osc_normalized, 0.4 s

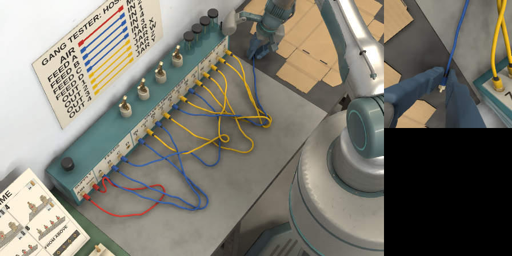R 567 -326 12, 22 18 -96, 74 61 28, 10. Camera -46 659 1502, 34 -37 -87, -77 -64 -3

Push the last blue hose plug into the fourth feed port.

[-0.051, 0.015, 0.226, 0.002, 0.002, 0.007, 1.00]
